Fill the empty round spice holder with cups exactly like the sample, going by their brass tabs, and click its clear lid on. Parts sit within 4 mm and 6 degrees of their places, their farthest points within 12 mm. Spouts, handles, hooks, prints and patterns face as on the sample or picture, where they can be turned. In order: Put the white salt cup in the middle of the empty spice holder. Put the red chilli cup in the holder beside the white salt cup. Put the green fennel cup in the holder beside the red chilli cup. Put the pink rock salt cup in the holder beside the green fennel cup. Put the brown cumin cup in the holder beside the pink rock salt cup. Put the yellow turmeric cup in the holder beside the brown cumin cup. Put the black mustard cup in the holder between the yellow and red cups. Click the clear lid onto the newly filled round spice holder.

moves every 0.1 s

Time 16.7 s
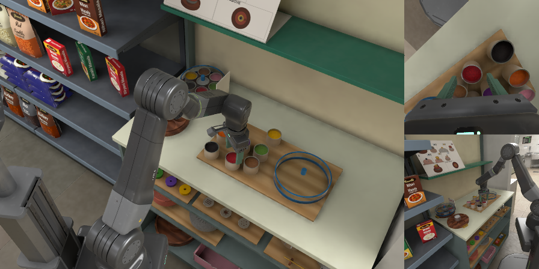C549 R532785465500600500461500592070e480666418

R498499499
hold
R499499500
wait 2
R500504499
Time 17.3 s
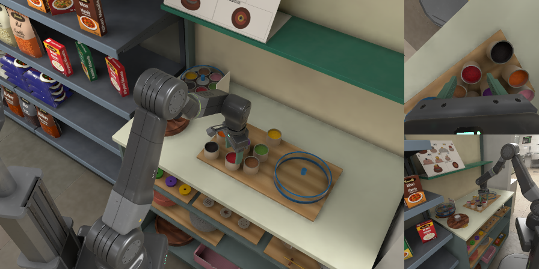C549 R532785466500600500461500592070e480665418

R500509498
R500515498
R500518499
R500515499
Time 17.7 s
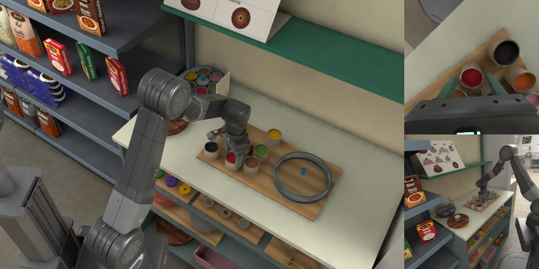C549 R532791465500600500460500592070e482668421

R499509499
R499504499
hold
hold
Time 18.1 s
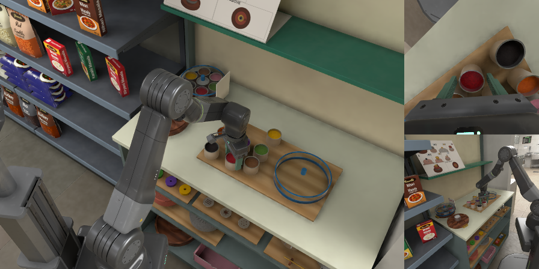C549 R532793465500600500461500592070e483669422

R500499499500500500481
hold
hold
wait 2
R499499499
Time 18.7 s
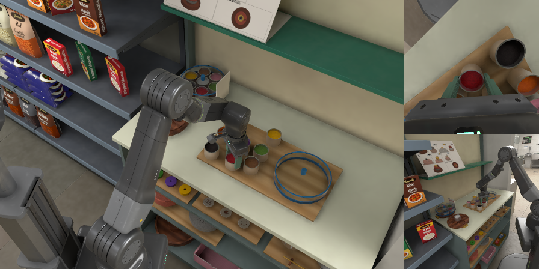C549 R532793465500600500461500592056e483669422

R499496499500500500494
R499492499
R498483501
R496473503
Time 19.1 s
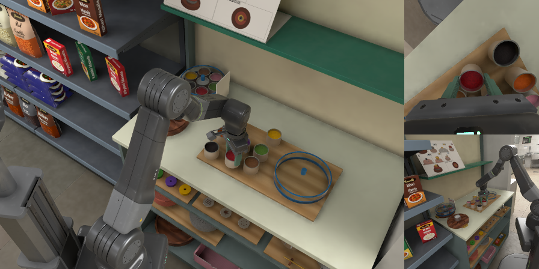C549 R532788466500600500461500592056e482668421

R489468511
R480469522
R471475532
R466484537
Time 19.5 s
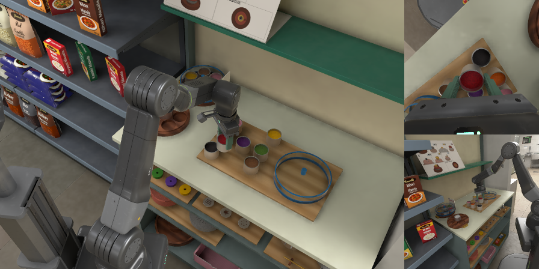C549 R523777477500600499461501592056e474664419

R464491539
R463496540
R463498541
R463499541
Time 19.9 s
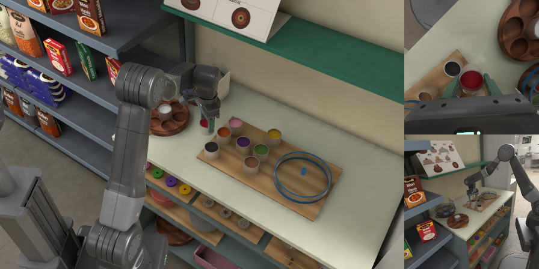C549 R507775495500600499461501592056e467666426

R463500540
R463500541
R466500538
R469500534
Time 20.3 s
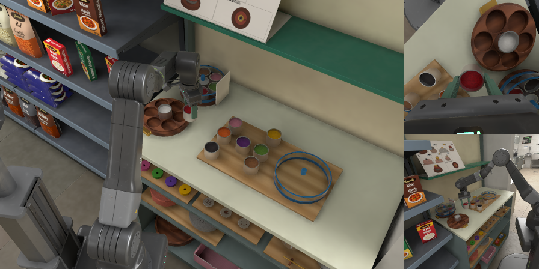C549 R492776512500600499461501592056e460672436

R474501529
R479502523
R484503518
R487503514
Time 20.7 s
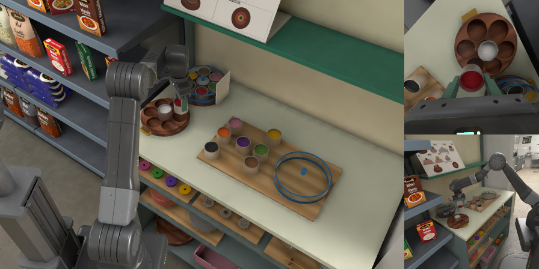C549 R483777522500600499460501592056e456677442

R492504508
R497504503
R499503500
hold
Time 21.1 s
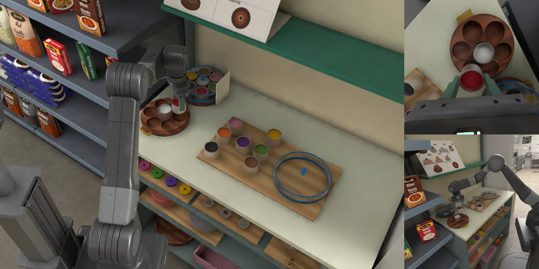C549 R481779524500600500461500592056e455679444

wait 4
R501499498
hold
R501499499
hold
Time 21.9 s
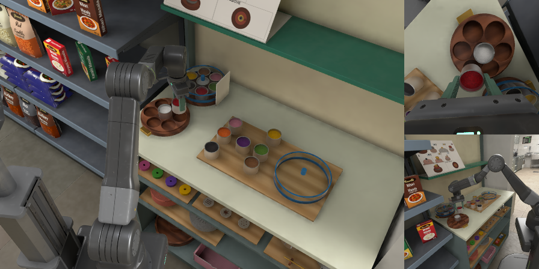C549 R481779524500600500461500592056e455679444

hold
R501504499
R501509500
R501515500
R500519500
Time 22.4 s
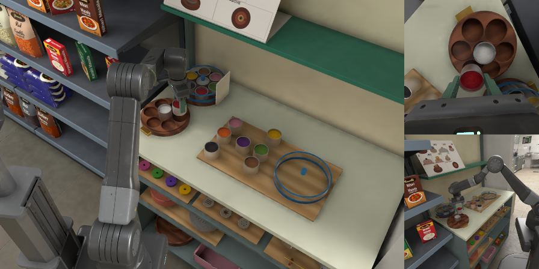C549 R482783524500600500461500592056e455681446

R500519499
R500516499
R500512498
R500510499
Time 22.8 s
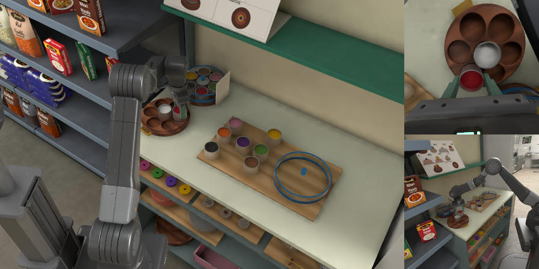C549 R482790524500600500461500592056e456684449

R500507499
R500505499500500500510
R500502499501500500506
hold
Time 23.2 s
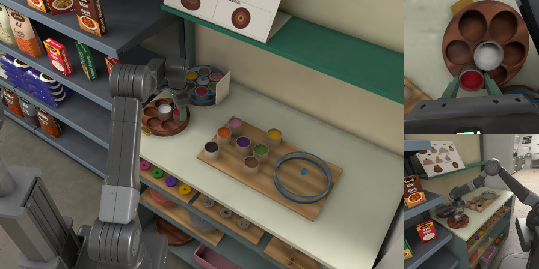C549 R482793524500600500460500592056e456685449

R500500499500500500500
hold
hold
R501498499
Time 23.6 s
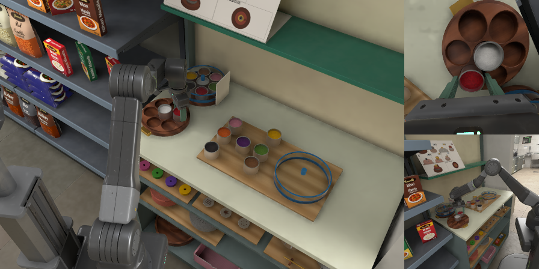C549 R481793524500600500460500592062e456685449

R501494499
R500489499
R500481499
R502476498
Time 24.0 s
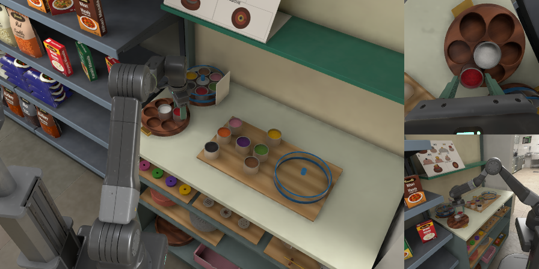C549 R481789524500600500460500592062e455683448

R509479493
R519486487
R531491481
R539495475500500500508
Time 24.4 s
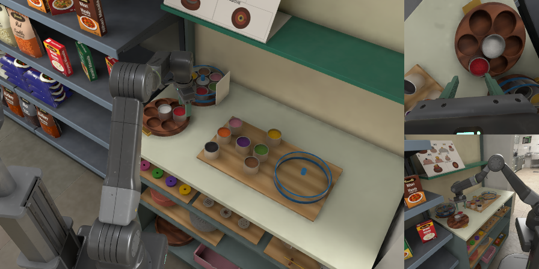C549 R489782519500600500460500592062e459679443

R543497472
R545498470
R546499471
R546499471
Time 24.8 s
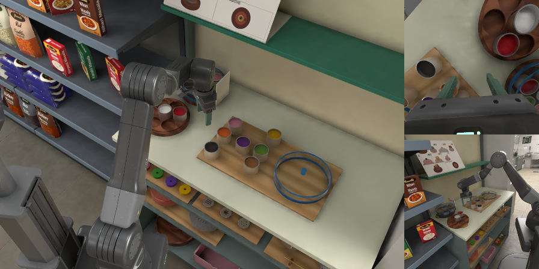C549 R508781507500600500460500592070e468675437

R545500470
R545499470
R546499471
R546499471
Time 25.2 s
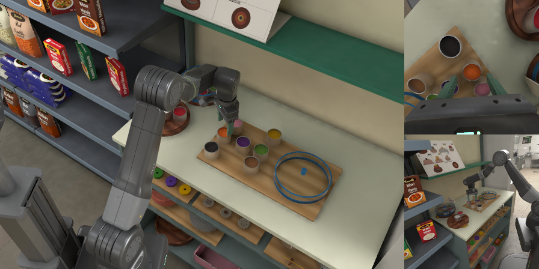C549 R528781495500600500460500592070e478674432

R545500470
R544500471
R539501474
R534501478
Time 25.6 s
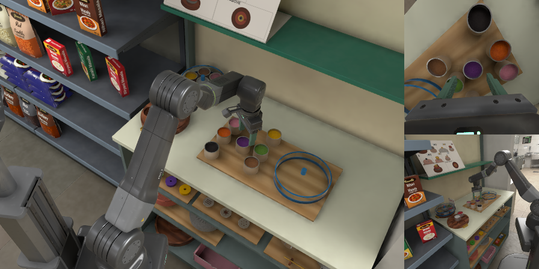C549 R547782483500600500460500592070e488676428

R527501481
R522502485
R517503488
R512505491
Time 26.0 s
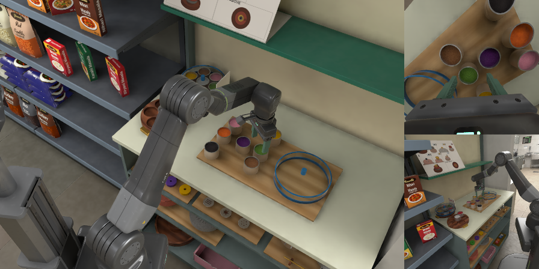C549 R557783476500600500460500592070e494678426

R506505495
R502503498
R500501499
hold
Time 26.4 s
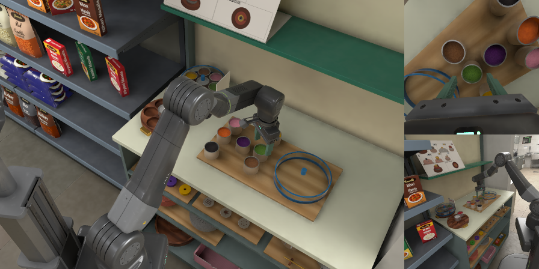C549 R559785475500600500460500592070e496679426

hold
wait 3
R497499500
hold
hold
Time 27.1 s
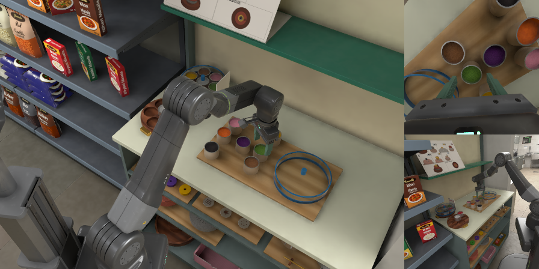C549 R559785475500600500460500592070e496679426

hold
R500503499
R500509498
R499515498
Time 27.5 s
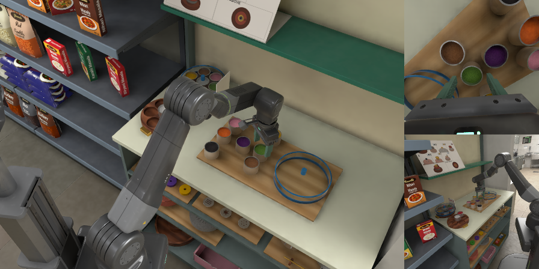C549 R559788475500600500460500592070e496679427

R499517499
R499514500
R499508499
R499503499
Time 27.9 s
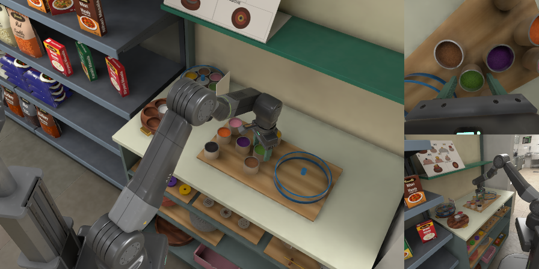C549 R559793475500600500460500592070e498682428

hold
hold
R499499499500500500481
hold
hold
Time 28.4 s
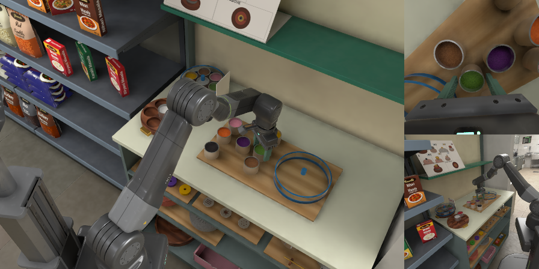C549 R559793475500600500460500592056e498682428

hold
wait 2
R499498499500500500495
R499494499
R500488500
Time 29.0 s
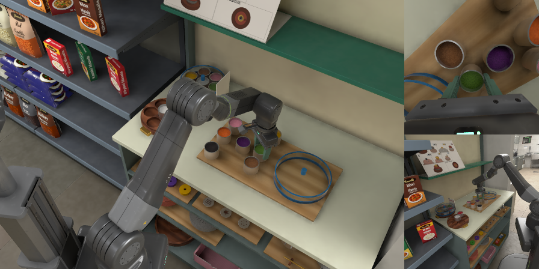C549 R559792475500600500460500592055e497682428

R500478500
R498470500
R491469505500499500500
R482474512500498500500
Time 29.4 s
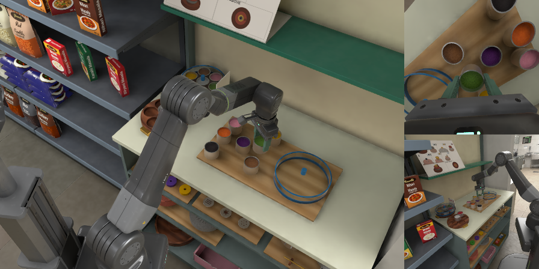C549 R557780477500600500460500591055e494677426

R471480521500494500500
R462486528500491500500
R458491531500489500500
R456495532500487500500
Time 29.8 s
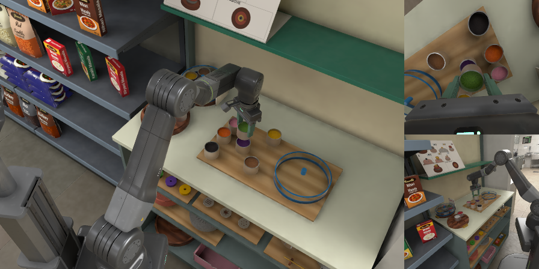C549 R541775489500600500447500585055e485674428

R456498532501486500500
R457499532501487500500
R457499532500487500500
R457499532500487500500
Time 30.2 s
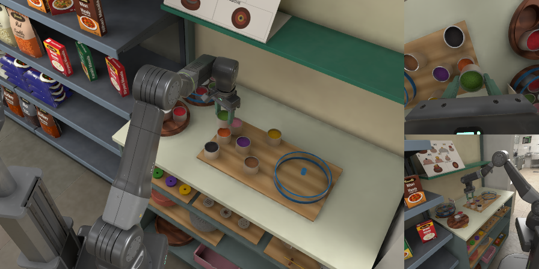C549 R522775503501600500431501573055e476675434

R456499532500487500500
R457499532500487501500
R457499532500487501500
R457499532501487500500
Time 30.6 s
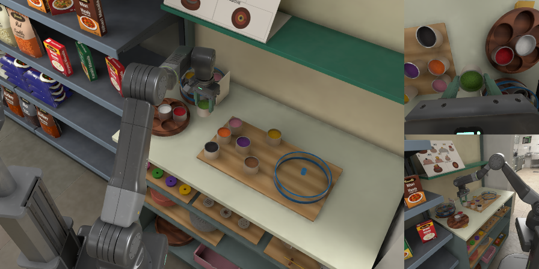C549 R504775518500600500418500558055e467678441

R457499532501487500500
R458500531501487500500
R463501528500490500500
R468501524500494500500
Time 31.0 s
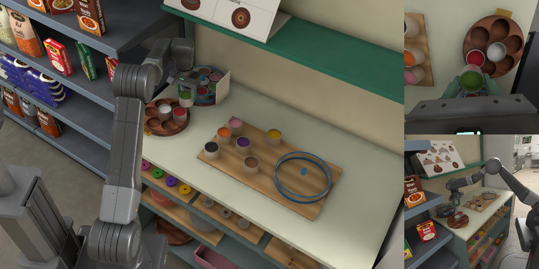C549 R487776531501600500410501544055e458684448

R474501520
R478502515501499501500
R484503512
R489504508
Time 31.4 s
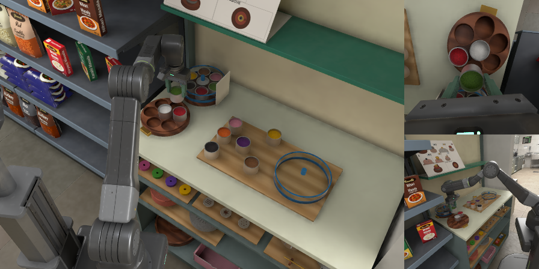C549 R478777538500600500409500542055e454688452

R494505504500500500500
R497504501
hold
hold
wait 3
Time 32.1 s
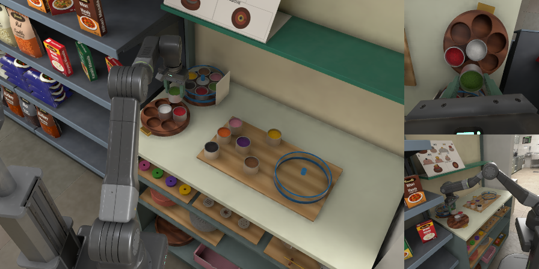C549 R477779539500600500409500542055e453690454

R502500498
hold
hold
hold
R500503499
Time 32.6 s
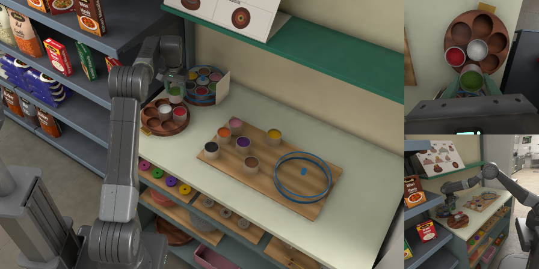C549 R477779539500600500409500542055e453690454

R500509500
R500515500
R500519499
R500518498
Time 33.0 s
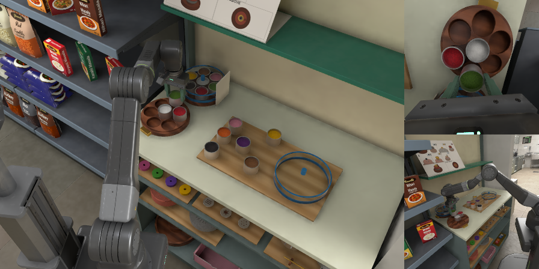C549 R477785539500600500409500542055e453692455

R501515499
R501512499
R500511499
R500508499
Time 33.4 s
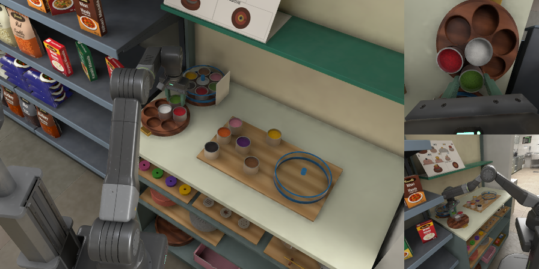C549 R477790539500600500409500542056e453694457

R501508500500500500510
R501502500500500500507
hold
hold
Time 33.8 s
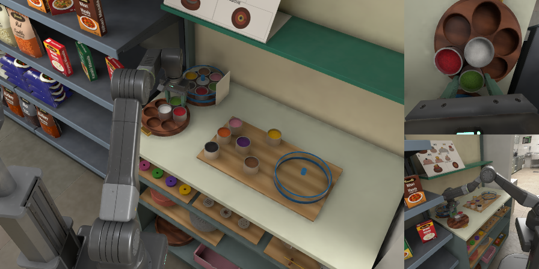C549 R477793539500600500409500542066e453695458

R501498499
R501494498
R500489498
R500481499
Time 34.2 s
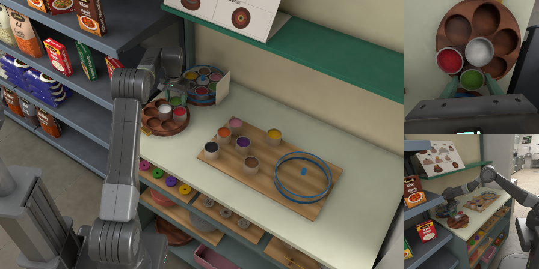C549 R477791539500600500409500542062e453694457

R502475499
R510478495501498500500
R519485489502497500500
R531491484504494499500
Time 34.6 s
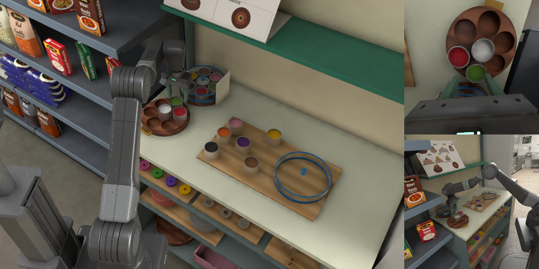C549 R481782537500600502408499540062e455689453

R541494480505491499508
R546496477506489499500
R547498476507489498500
R548499476507489498500
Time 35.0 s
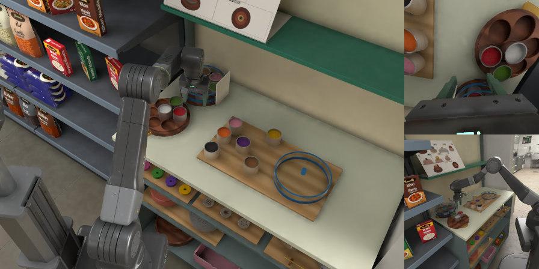C549 R500781528501599511403498526070e464682445

R548499477506488498500
R548499477506488498500
R546499477507489498500
R541499479506491499500
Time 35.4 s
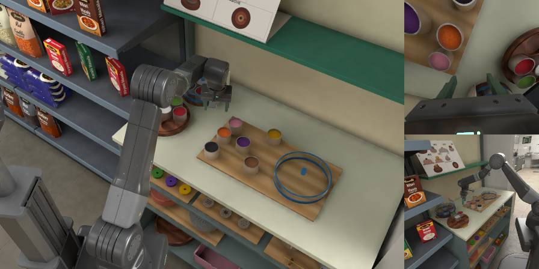C549 R520781518501598520400499508070e474678438

R535500481504493499500
R528502484
R523503487501499499500
R518504490
